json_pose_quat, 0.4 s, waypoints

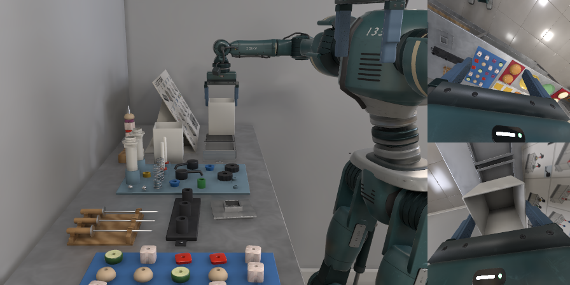R 290 -618 1039, 0 -1 -100, 96 -28 0, 100. L 351 347 1294, 0 0 -100, 0 100 0, 110. Base. Camera 763 942 1341, -26 -93 -27, -96 27 0
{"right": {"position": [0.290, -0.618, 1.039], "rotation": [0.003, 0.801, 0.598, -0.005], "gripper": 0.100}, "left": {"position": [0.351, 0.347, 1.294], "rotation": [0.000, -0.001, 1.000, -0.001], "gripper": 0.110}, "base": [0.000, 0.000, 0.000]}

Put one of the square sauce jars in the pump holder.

{"right": {"position": [0.300, -0.605, 1.038], "rotation": [0.002, 0.801, 0.598, -0.023], "gripper": 0.094}, "left": {"position": [0.351, 0.348, 1.294]}}
